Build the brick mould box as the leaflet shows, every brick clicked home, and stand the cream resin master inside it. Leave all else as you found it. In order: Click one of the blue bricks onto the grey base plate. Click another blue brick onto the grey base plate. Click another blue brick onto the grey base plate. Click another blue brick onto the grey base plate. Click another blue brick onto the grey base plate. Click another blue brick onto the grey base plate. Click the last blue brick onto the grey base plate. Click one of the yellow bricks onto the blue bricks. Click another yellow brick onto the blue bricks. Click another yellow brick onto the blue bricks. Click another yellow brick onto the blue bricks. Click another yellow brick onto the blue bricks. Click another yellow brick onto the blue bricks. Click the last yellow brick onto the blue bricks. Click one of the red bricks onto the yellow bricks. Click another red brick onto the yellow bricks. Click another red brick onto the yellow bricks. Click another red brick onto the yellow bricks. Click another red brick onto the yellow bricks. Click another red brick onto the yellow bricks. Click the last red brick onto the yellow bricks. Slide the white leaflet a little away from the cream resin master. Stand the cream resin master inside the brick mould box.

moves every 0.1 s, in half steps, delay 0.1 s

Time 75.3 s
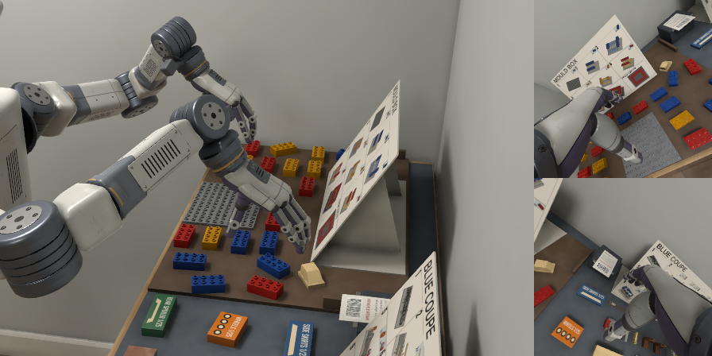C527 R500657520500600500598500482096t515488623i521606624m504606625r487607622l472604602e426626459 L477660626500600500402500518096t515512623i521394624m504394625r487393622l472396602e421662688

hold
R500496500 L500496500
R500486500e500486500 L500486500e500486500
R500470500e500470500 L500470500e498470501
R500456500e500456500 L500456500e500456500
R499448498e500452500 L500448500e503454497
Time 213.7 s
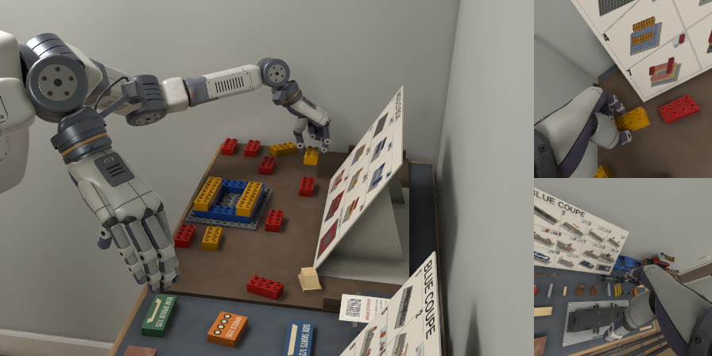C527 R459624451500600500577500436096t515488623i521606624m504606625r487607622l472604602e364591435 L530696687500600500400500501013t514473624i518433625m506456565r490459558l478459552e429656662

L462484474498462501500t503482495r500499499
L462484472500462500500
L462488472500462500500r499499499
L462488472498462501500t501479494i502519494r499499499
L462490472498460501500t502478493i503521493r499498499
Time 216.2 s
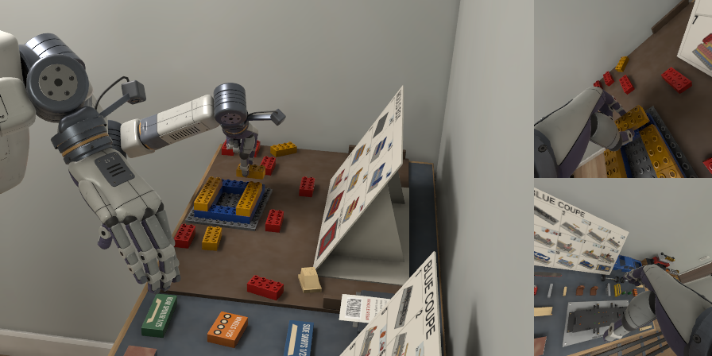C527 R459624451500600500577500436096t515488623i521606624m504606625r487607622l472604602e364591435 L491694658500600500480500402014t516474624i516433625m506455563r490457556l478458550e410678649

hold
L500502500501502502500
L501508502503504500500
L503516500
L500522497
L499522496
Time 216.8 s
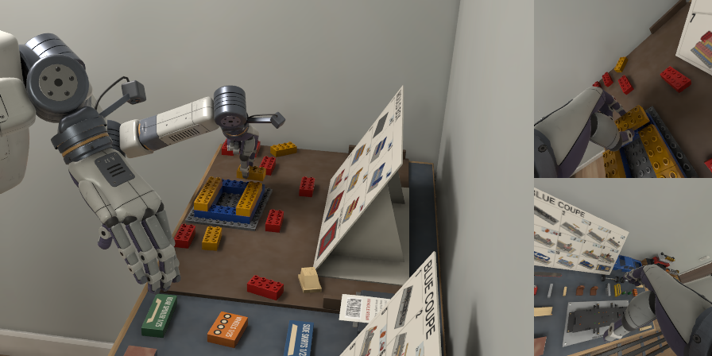C527 R459624451500600500577500436096t515488623i521606624m504606625r487607622l472604602e364591435 L491696658500600501478501403014t516474624i516433625m506455563r490457556l478458550e409678649

L498522494
L495518497
L489510499
L491506502
L500506500
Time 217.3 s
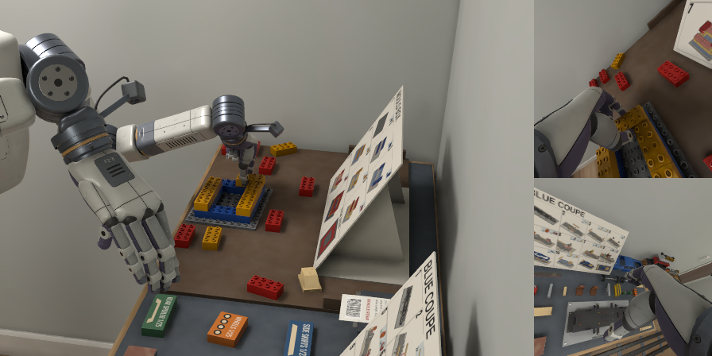C527 R459624451500600500577500436096t515488623i521606624m504606625r487607622l472604602e364591435 L490700657500600501478501403014t517474624i516433625m506455563r490457556l478458550e407680648

L504508499t502469489i504530488
L503510500t503467487i505532486
L500512500t503466486i505533485
L500516500
L500524500
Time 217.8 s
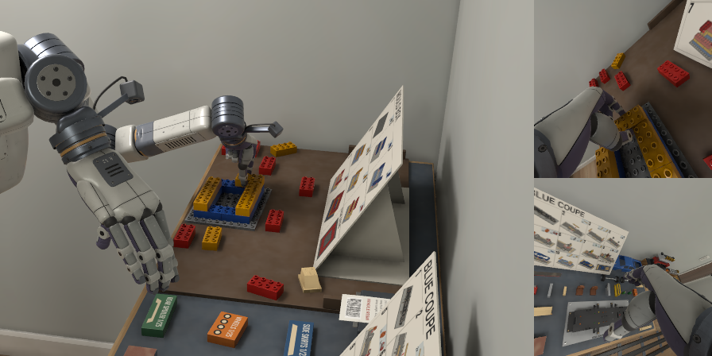C527 R459624451500600500577500436096t515488623i521606624m504606625r487607622l472604602e364591435 L490700657501600501478502403014t516473624i515433625m506455563r490457556l478458550e407680648

L501538502
L501542502
L501538502500500503500
hold
hold
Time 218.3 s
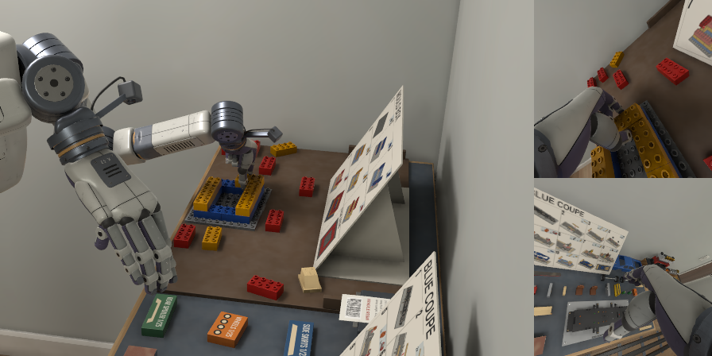C527 R458624451500600500577500436096t515488623i521606624m504606625r487607622l472604602e364591435 L490703657501600502478502403013t515473623i515434624m506455563r490457556l478458550e406681647

hold
L500518500t502482495i503518495
L500512500t499500500i500501500e498496504
L501506502t500502500i500498500
L501496502t500504500i500496500
L500466500t500508500i500492500m500501503r500501502l500501501
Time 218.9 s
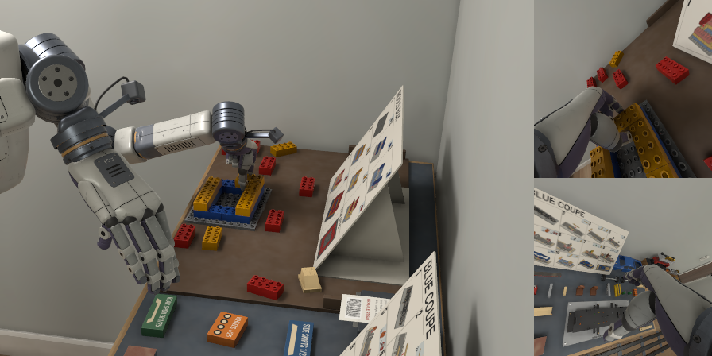C527 R459624451500600500577500436096t515488623i521606624m504606625r487607622l472604602e364591435 L490703657500600502478502403017t515476624i515431625m506455563r490457556l478458550e406680647

L503442503t500508500i500492500m500500506r500500504l501502505
L514450524499500498500t500506500i500495500m500500506r500501504l500501504
L527478543497500500500t500502501m500500506r500503504l501502504
L522504537m500501505r500503504l500501504
L511516517m500501504r500500503l501501504e499496506
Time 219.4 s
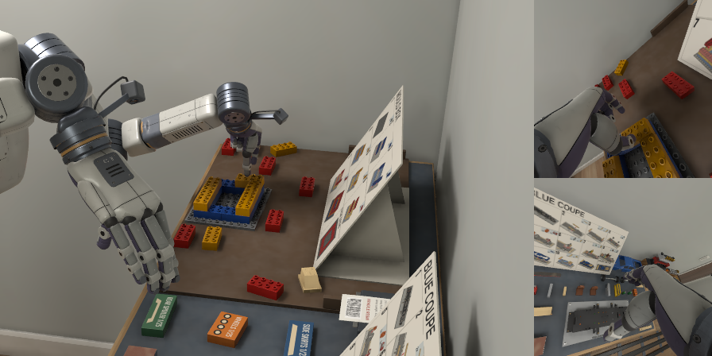C527 R459624451500600500577500436096t515488623i521606624m504606625r487607622l472604602e364591435 L493695663500600500478501403029t515484624i515424625m506456570r490459561l478460555e411678650

L501522502t500499500i500500501m500500503r500499503l501500504e491500502
L497526500r500500502l501500502
L497538500r500500502
L501546502
L500546503r500500501
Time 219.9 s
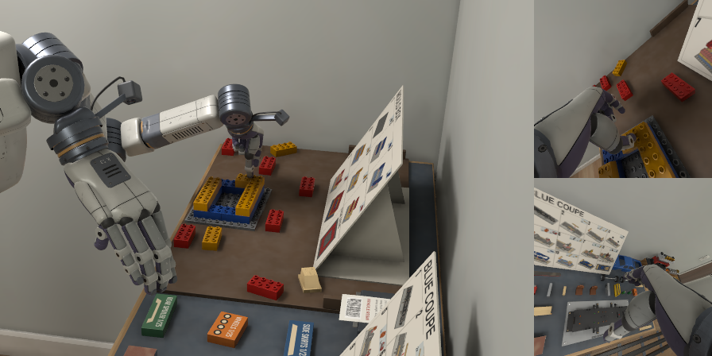C527 R458624450500600500577500436096t515488623i521606624m504606625r487607622l472604602e364591435 L494697663502600500478500403027t515482624i515424626m506456574r490459565l479461559e410678650

hold
hold
Lt499501502
L500544503
L500534503
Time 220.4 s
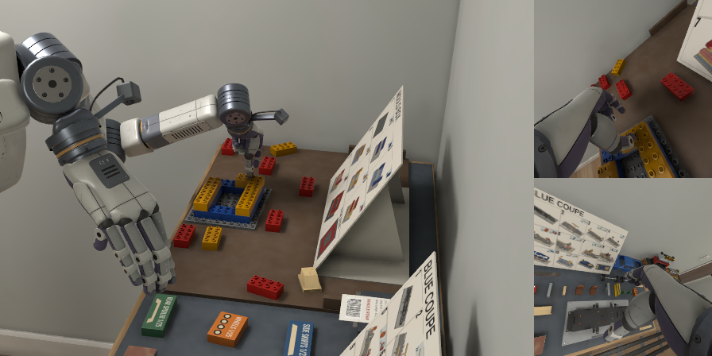C527 R458624450500600500577500436096t515488623i521606624m504606625r487607622l472604602e364591435 L494697663502600498477499403027t515482623i515424626m506456574r490459566l479461559e410678649

L500514503
L500500503
L500490503t498502501
L504482512506496501500
L511478530503488500500
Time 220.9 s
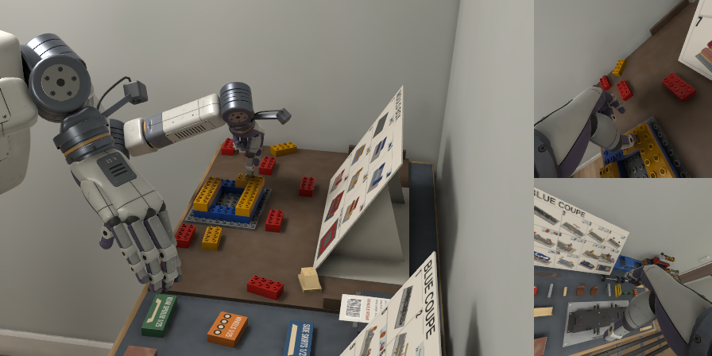C527 R460624451500600500577500436096t515488623i521606624m504606625r487607622l472604602e364591435 L494696664500600499478499402028t515483625i515424626m506456574r490459566l479461559e411678650

L523480554502480499500t501499499e536480512
L532486572500472500500e544474513
L539492584500468500500e553470512
L540496588500466500500
L538498590502466499500
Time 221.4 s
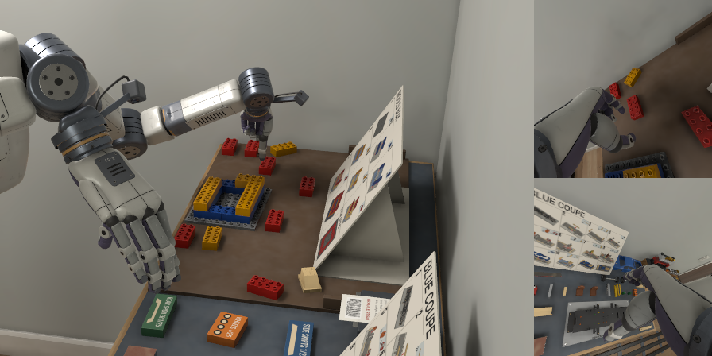C527 R459624451500600500577500436096t515488623i521606624m504606625r487607622l472604602e364591435 L501692680500600499499499400027t515482624i515424626m506456574r490459566l479461559e421673652

L538502590503466500500
L538508590503466500500
L541514590502466499500
L539516587502468499500
L538518580500470500500
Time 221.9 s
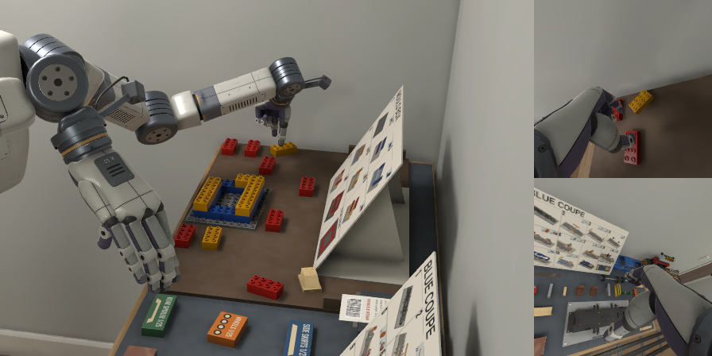C527 R459624451500600500577500436096t515488623i521606624m504606625r487607622l472604602e364591435 L510693703500600500529500404027t515482624i515424626m506456574r490459566l479461559e437662653

L533518571502474499500
L528516557502478499500
L516516539502484499500
L505518519
L502520506
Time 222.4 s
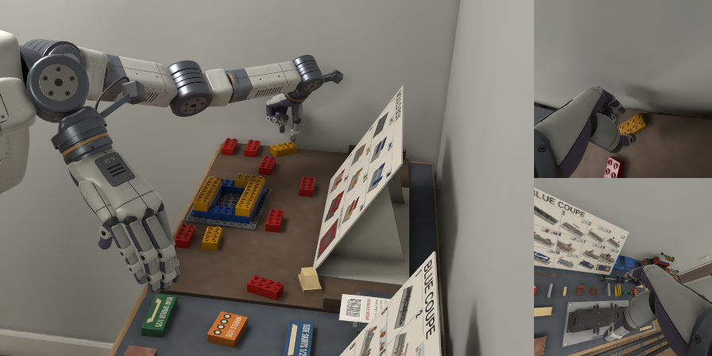C527 R459624451500600500577500436096t515488623i521606624m504606625r487607622l472604602e364591435 L516698717500600499546500411027t515482624i515424626m506456574r490459566l479461559e457644650

L501514502
hold
hold
hold
L500512500
L498526501
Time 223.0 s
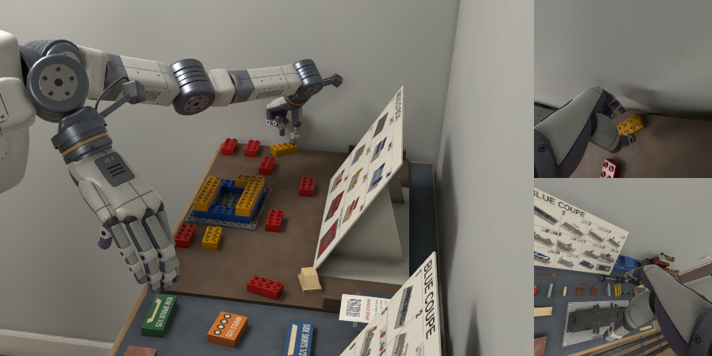C527 R459624451500600500577500436096t515488623i521606624m504606625r487607622l472604602e364591435 L516700718500600500546500411027t515482624i515424626m506456574r490459566l479461559e458642649

L498534501
L500532500t500495500i500506500
L500522500
L500512500i500506500
Lt500496500i500506500
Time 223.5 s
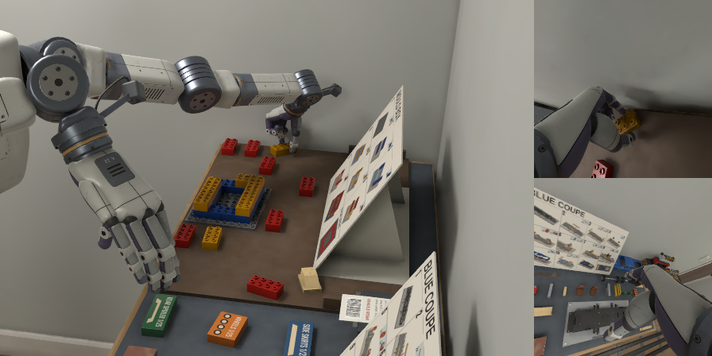C527 R459624451500600500577500436096t515488623i521606624m504606625r487607622l472604602e364591435 L516707718500600500546500411022t515479624i515428626m506456574r490459566l479461559e462640647

Lt500496500
Lt500496500
Lt500495499i500506498
Lt501487497i502515496m500500497r500500498l500500498
Lt501483495i502518494r500500497
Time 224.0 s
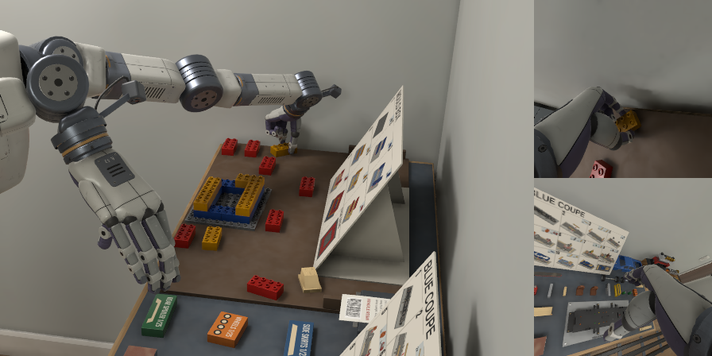C527 R459624451500600500577500436096t515488623i521606624m504606625r487607622l472604602e364591435 L516707718500600500546500411016t515476625i515433626m506456574r490459566l479461559e463639646

Lt501485496i502516495m500500497l501500497
L500496500t501484496m500500497r500500497
L501478502t501485496m500500497r500500497l501499497
L501458502t501484496i502516496m500500497
L500448497m500500497r500500497l500500498
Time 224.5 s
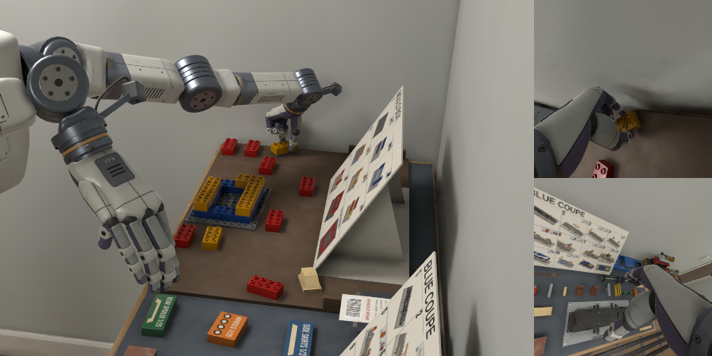C527 R459624451500600500577500436096t515488623i521606624m504606625r487607622l472604602e364591435 L516704718500600500546500411015t515475624i515434625m507456569r490460561l479460555e462639647

L498458476500506500500m500500497l500500498
L497470454500514500500t500487497i502513496m500500497r500499497l500500498
L492480429500522500500t500490498i502511497m500500497l500499498
L492478409500528500500t500492499i501508498m500500497r500499498
L490480395500532500500t500493498m500499498r500499499l500499499
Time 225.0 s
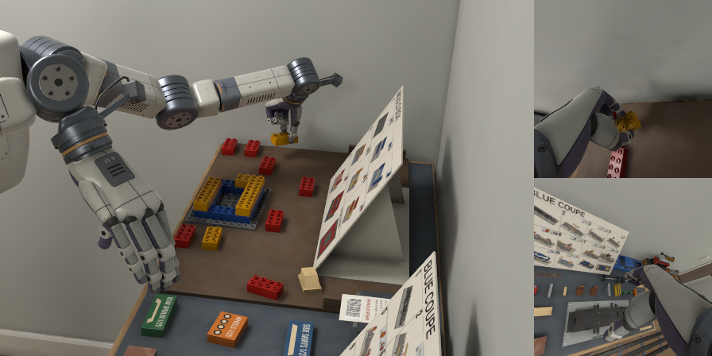C527 R459624451500600500577500436096t515488623i521606624m504606625r487607622l472604602e364591435 L516695708500600501536501407015t515476624i515434625m507456564r490459558l479460552e449652652

L491480389498534501500t501493499i501507499l500499499
L491482387498536501500t501493499i501506499m500500501l500499500e458542495
L493484385498536501500i501507498e465534495
L492486388498534501500t500494499i501506499m500500502r499500501e471528493
L494486387497534500500t500495499i501505499m500500502l501501501e480524491
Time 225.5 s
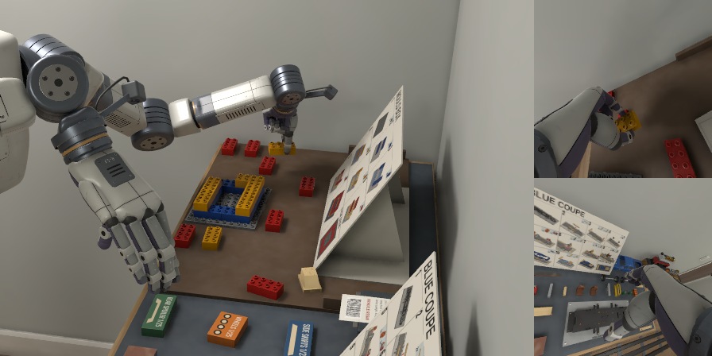C527 R459624451500600500577500436096t515488623i521606624m504606625r487607622l472604602e364591435 L514690680501600501507501400016t515476625i515434626m507456564r490458557l478459552e436666651

L494488387497536500500t500496499i501504499m500500503r500500502l501501502
L493492385498536501500i500504499r500500503l501501502
L494494387498536501500m500501503l500501502
L494496384498534501500t500493499i500506499
L496494386497534500500t501489498i502510498m499500500r500500499e505492503
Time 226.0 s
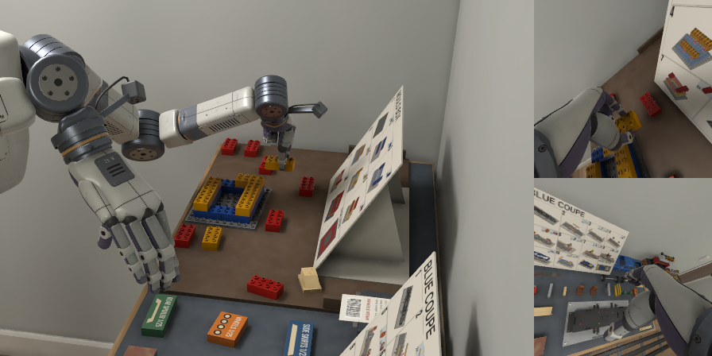C527 R459624451500600500577500436096t515488623i521606624m504606625r487607622l472604602e364591435 L512687652501600501477501403016t515476624i515433626m507456568r490458560l479460554e432671648

L494494387497536500500m500499498r500499497l501499498e512472521
L494496390500536500500t501491498m500500497e518470519
L492500388498536501500t500493499i500509498m500500497e524484501
L493502393498532501500t500494499i500507498m500500498l500499499e527492489
L496502398497530500500m500499500e527498483
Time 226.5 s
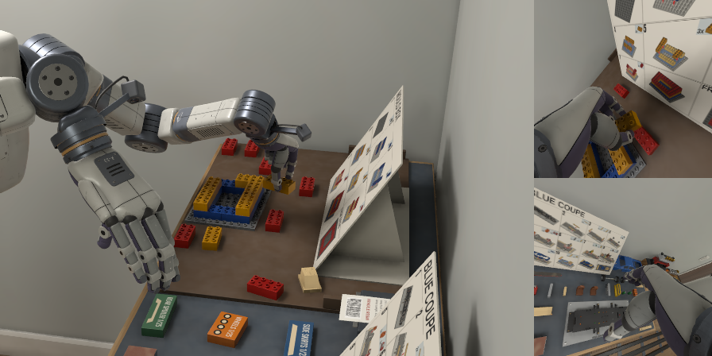C527 R459624451500600500577500436096t515488623i521606624m504606625r487607622l472604602e364591435 L510687623500600501449501414016t515476624i515434626m506456565r490458558l479459553e435667650

L495500414499526498500t501495499i501505499m500500502r500501501l500500501
L496500431500522500500i501504499m500500503r500501502l500501502
L496500457498514501500i501505499m500500503r500501503l501501503
Lt500494499i501506499
Lt500492498i501508498r500500501l501500500
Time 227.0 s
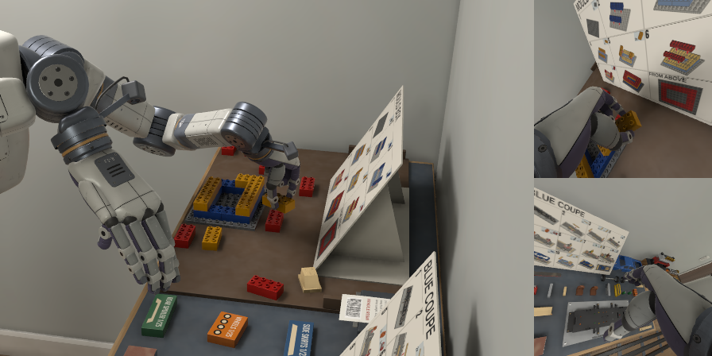C527 R459624451500600500577500436096t515488623i521606624m504606625r487607622l472604602e364591435 L510687606500600500434501425016t515476624i515433626m507456567r490459560l479460554e441667646

L501502502t500491498i501510498m500500499r500500498
Li501509498m500500498l500500498
Lt501491498i501510497m500500497r500499497 B500499502
Li501509498l500499498 B501497510
Lm500499498 B504494523
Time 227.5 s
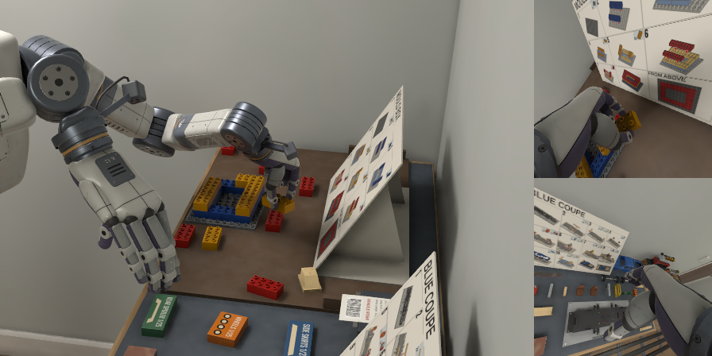C527 R460624451500600500577500437096t515488623i521606624m504606625r487607622l472604602e364591435 L509687606500600500434500425016t515476624i515434625m507456565r490458558l479460553e441668646

Lt501489498i502510498 B506490539
Li502511497m500499499r500499499 B508485552
Lt500490498m500500499l500500499 B509482562
Lt500492499i500509498 B509479570
L499498498 B508478574
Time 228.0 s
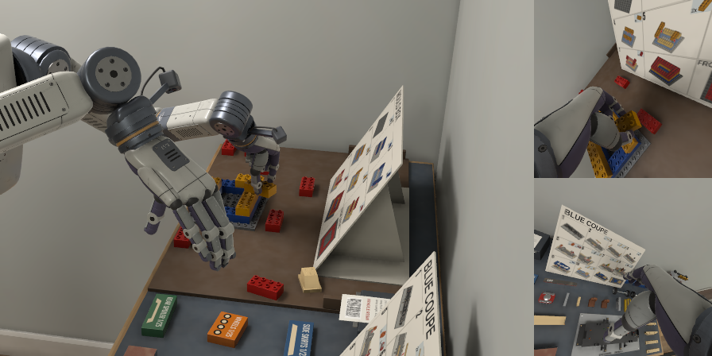C527 R476624464500600500587500451096t515488623i521606624m504606625r487607622l472604602e383591432 L498687626500600500448500414016t515476624i516434626m507455564r490457557l478459552e426668652

B508478574
Lt501493499i501507499m500500501r499501501l500500501 B506478570
Lt501495499i501505499m500501502l501500502 B504480564
Lt501496499m500501504r500501503l501501503 B503483554
Li500504499m500501504r500501503l501501503 B501487543
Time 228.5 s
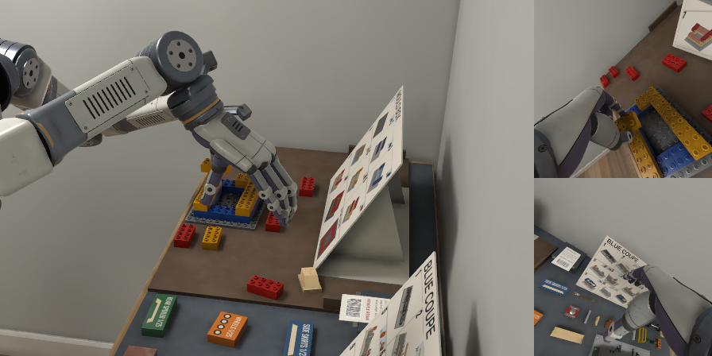C527 R493624488500600500597500475096t515488623i521606624m504606625r487607622l472604602e412591433 L473687650501600500472500404016t515476625i515433626m507456564r490458558l478459552e396668657

Lt500497499m500500504r500501503 B500491530
Lm500500504r500501503l500501502 B500496515
Li501504499r500501503l500501502
Lt500494499i501505499
Lt500492498i501508498m499500500r500500499l501500500
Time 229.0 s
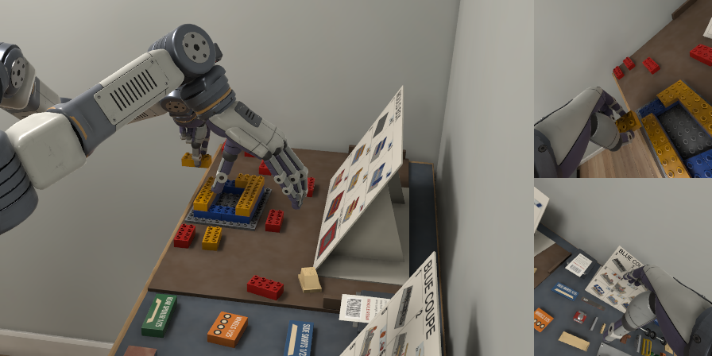C527 R496624496500600500598500482096t515488623i521606624m504606625r487607622l472604602e422591435 L464687656500600500480500402016t515477624i515433626m507457570r490459562l478461556e384668657

Lt500489498i501510498m500500497r500500497l501499498
Lt501488498i502511497
Li502512497m500500497r500500497l501499498
Lt501490498i502510497m500500497r500499497l500499498
Lt501492498i501508498m500500497
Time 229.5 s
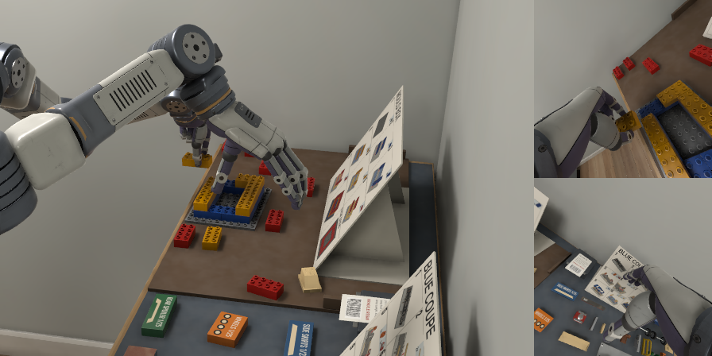C527 R496624496500600500598500482096t515488623i521606624m504606625r487607622l472604602e422591435 L464687656500600500479500402015t515476624i515434626m507456567r490459559l479460554e385668657

Lt501493499i501507499m500499498l500499498
Lm500499500l500500499
Lt501492498i501508498
L519504508t500494499i500507498l500500501
L547508517t500495499i500506498m500500501r500500501
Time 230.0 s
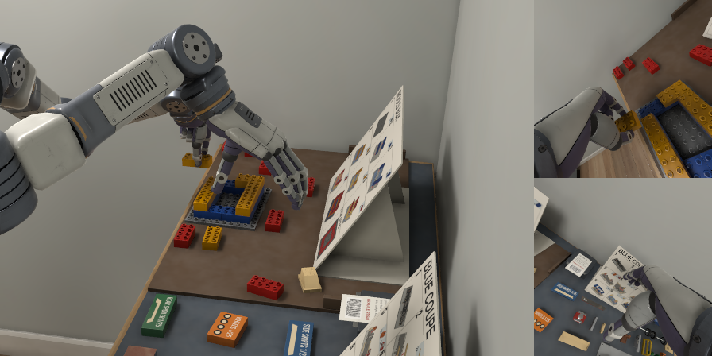C527 R496624496500600500598500482096t515488623i521606624m504606625r487607622l472604602e422591435 L464687656500600500480500402016t515476624i516434626m507456565r490458558l478459552e385668657

L564516523i500505499m500501502r500500502l501501502
L570524523t501494499i501506499
L549528517t501491498i501508498m500500501
L522528508500500500500m500499499r500500499
L504520502t501493499l500499499
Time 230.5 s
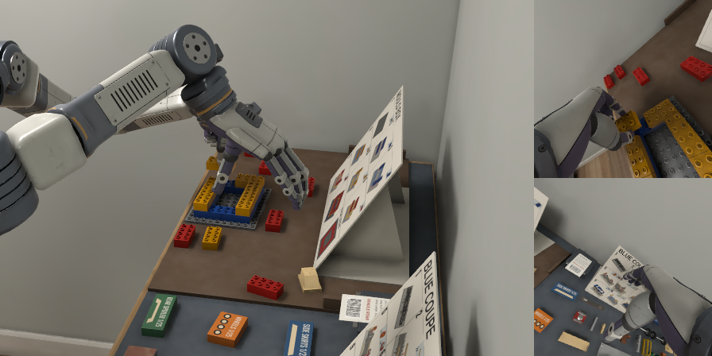C527 R496624496500600500598500482096t515488623i521606624m504606625r487607622l472604602e422591435 L478692661500600500480500402016t515476624i515433626m507456567r490459560l479460554e394667655

Lt501492498
Lt500490498i501510498m500500499r500499499
Lm500500498r500499498l500499499
Lt501489498i502511498l500499498
L500502500t501491499i502510498
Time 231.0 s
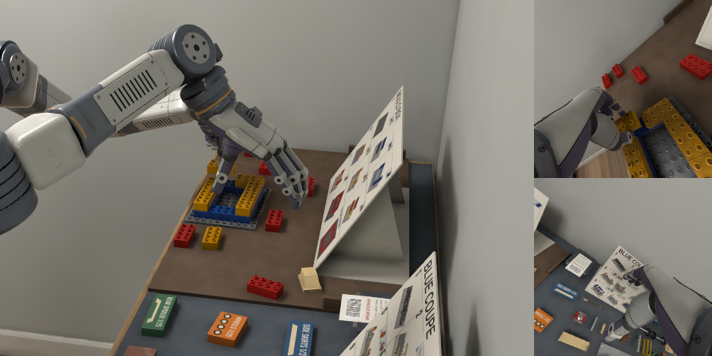C527 R496624496500600500598500482096t515488623i521606624m504606625r487607622l472604602e422591435 L478694661500600500480500402016t515475624i515434626m507455564r490458558l478459553e394668654

L500508500501500502500t501493499i501508498
L500514500503500503500t500494499i500506498m500500501r499500501l500501501
L503520497t500495499i500505499m500500502r500500502l501501502
L506522495t500496499i500504499m500501503r500501503l501501503
L508524494t500497499i501504499m500501504r500501503l501501503
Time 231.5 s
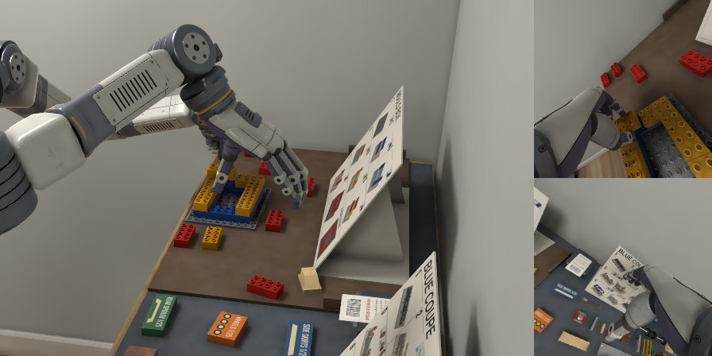C527 R496624496500600500598500482096t515488623i521606624m504606625r487607622l472604602e422591435 L478697661499600501480501402016t515476625i515433626m507456565r490458558l478459553e394668654

L507520492i501504499m500500504r500501503l500501503
L502512490m499500504r500501503
L501506492t501492499i501508499
L500506497t502488498i502513497m500500499r500500499l500500499
L498506501t502482495i503522493m500500497r500499498l500499498
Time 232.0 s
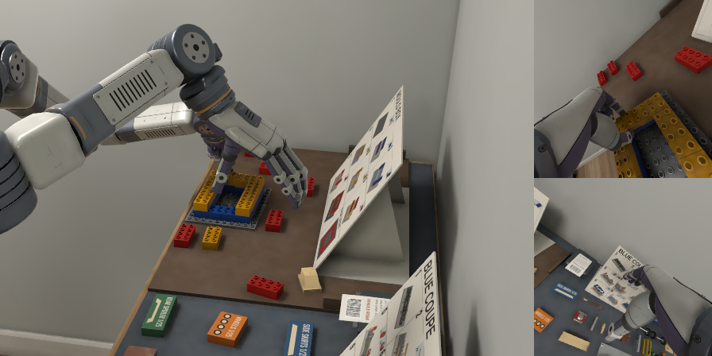C527 R496624496500600500598500482096t515488623i521606624m504606625r487607622l472604602e422591435 L479700659499600501480501402015t514474624i515432626m506457570r490459562l478460556e395670652

L498508504t504471490i506532487r500500497
L498510501t505465486i507537483m500500497r500500497l501499498
L498512501t504465486m500500497r500499497l501499498
L498518501r500499498e497498503
L498530501m500499498r500499498l500499498
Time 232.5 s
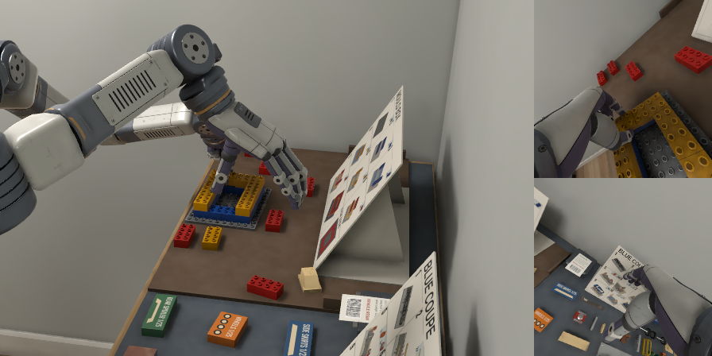C527 R496624496500600500598500482096t515488623i521606624m504606625r487607622l472604602e422591435 L479701659499600501479501402013t515474624i515434625m506456565r490458558l479459553e395670652

L498540501m500499498r499499498
L498540501
hold
L498528501498502504500
hold
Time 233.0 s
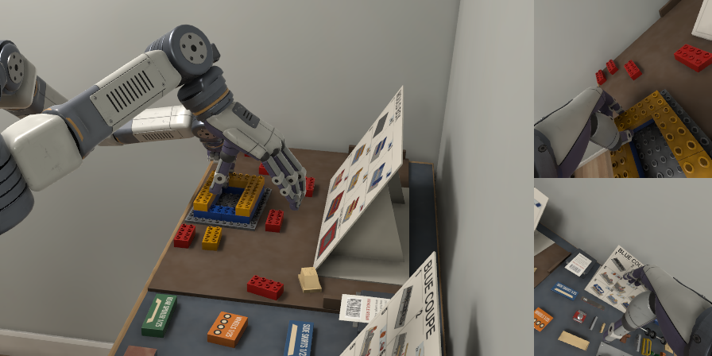C527 R495624496500600500598500482096t515488623i521606624m504606625r487607622l472604602e422591435 L479703659500600502480502402014t515474624i515434625m506455563r490457556l478458551e394670652

Lt504468488i506533486
L498522501t501485496i502516496
L498514501t500501500i500499500
L500508500t500503500i500498500
L500498500t500504500i500496500
L498470501t500509500i500491500m500501504r500502502l500501501
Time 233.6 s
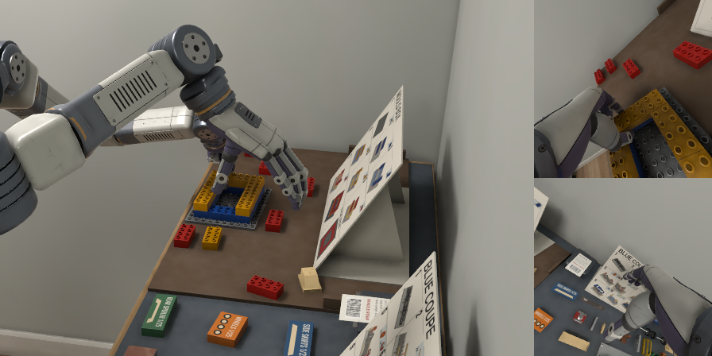C527 R496624496500600500598500482096t515488623i521606624m504606625r487607622l472604602e422591435 L479704659498600501479501402018t515476624i515431626m506455563r490457556l478458551e394670652

L498444501i500491500m500501507r500502506l501502505
L498448520499500498500t500505500i500495500m500502507r500500505l500501503
L496472547497500497500t500501500m500500506r500500503l501502505
L496498549m500500505r500500502l500501504
L496512527r500500502
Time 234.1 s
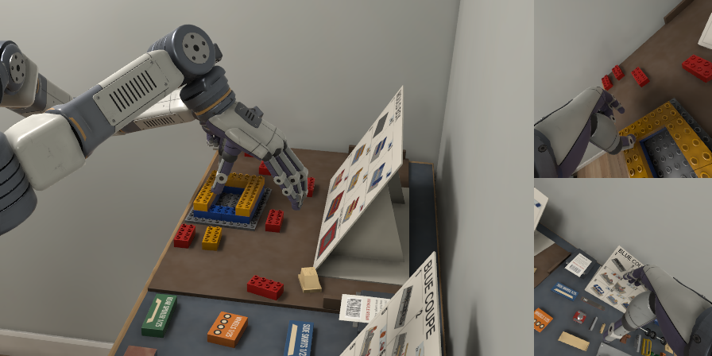C527 R496624496500600500598500482096t515488623i521606624m504606625r487607622l472604602e422591435 L478695665500600500479500402028t515483624i515423626m506457571r490459561l478460556e394667655

L498520504r500500502
L500524497r500500502l501500501
L502528499r500500502l501500501
L499534498500500500500r500500502e492506499
L497538500t501502501
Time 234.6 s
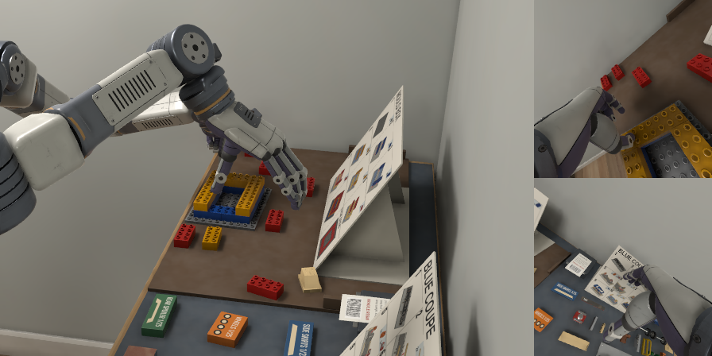C527 R496623496500600500598500482096t515488623i521606624m504606625r487607622l472604602e422591435 L478698667501600500479500402025t514481623i515424626m506457574r490459565l479461559e392667655

Lr500501501
L501536502t501504502
Lt502504502
Lt502504502
L499530498t503505502
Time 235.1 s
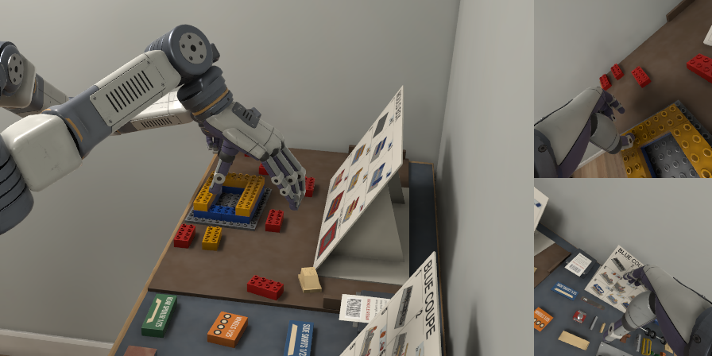C527 R495624496500600500598500482096t515488623i521606624m504606625r487607622l472604602e422591435 L478698667502600498479499402025t514481624i515424626m506457574r490460566l479461560e392667656

L499512498
L500496500
L502486499t502506502
L499478493504502499500t501505501i500501500
L497478480502510499500
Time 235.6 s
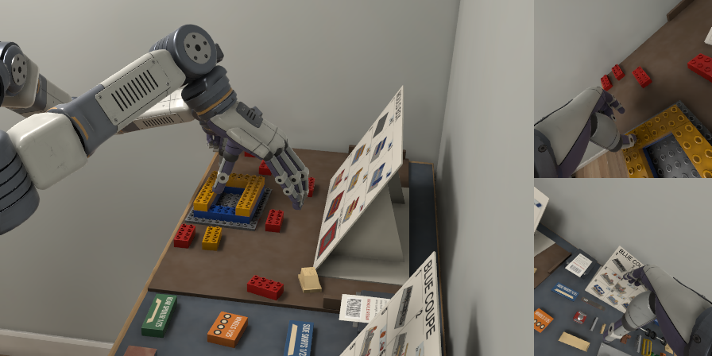C527 R497624497500600500598500482096t515488623i521606624m504606625r487607622l472604602e422592435 L478696667500600499479499402029t515484626i515424626m506457574r490460566l479461560e392667656

L495482468502520499500t500499499
L496488457500528500500t499497499
L496492450500534500500t499496499
L495492445500538500500e482490512
L493492444500538500500
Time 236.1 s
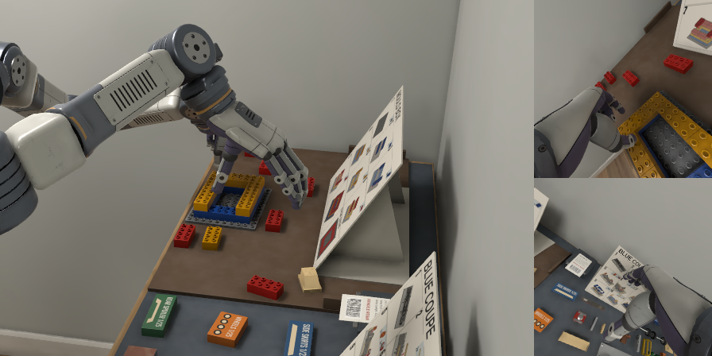C527 R496624496500600500598500482096t515488623i521606624m504606625r487607622l472604602e422591435 L477693657501600500458500409027t516483625i515424626m506457574r490460566l479461560e390666657

L495492443500538500500
L494494441500538500500
L494496441500540500500
L495498443498538501500
L493498444498538501500
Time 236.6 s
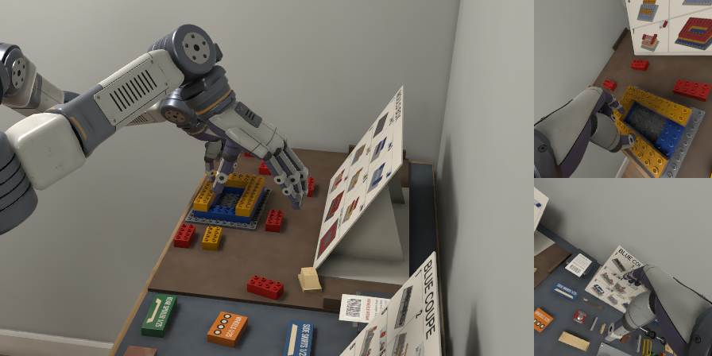C527 R496624496500600500598500482096t515488623i521606624m504606625r487607622l472604602e422591435 L476691642500600500430501428026t515482625i515424626m506457574r490460566l479461560e386664660

L495498443500538500500
L495500443499538498500
L495502443499538498500e493490508
L493504444500538500500
L495504443500538500500
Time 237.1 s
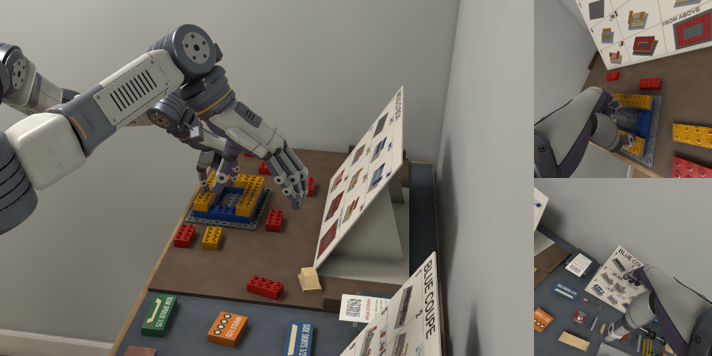C527 R496624496500600500598500482096t515488623i521606624m504606625r487607622l472604602e422591435 L475691628501600500410501455026t515482625i515424626m506457574r490460566l479461560e384663661

L495504443498538501500
L495506443498538501500
L493508444500538500500
L493512444499538498500
L495518445499536498500
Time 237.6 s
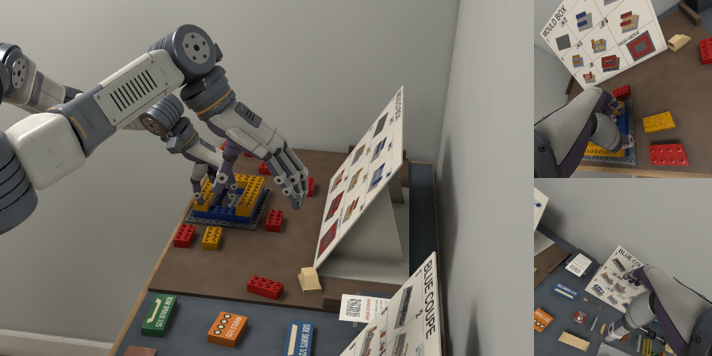C527 R496624496500600500598500482096t515488623i521606624m504606625r487607622l472604602e422591435 L474692613500600500401500488026t515482625i515424626m506457574r490460566l479461560e385661662

L495524453498532501500
L497520461498526501500
L497516471500520500500
L497520484
L498522494
